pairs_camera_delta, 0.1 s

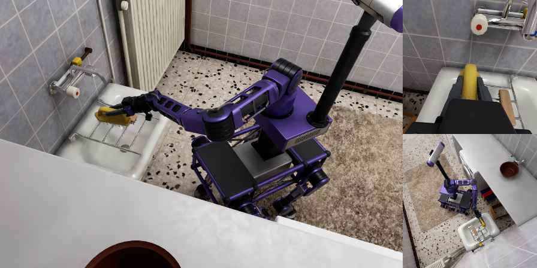R -391 -99 1405, -87 13 48, 24 -73 64, 26. Camera 1825, 6 -63 -77

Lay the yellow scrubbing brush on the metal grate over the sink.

position x=-7 y=+4 z=+56 rotation rx=-0.1 ry=+1.3 rz=+1.5 grip=-25
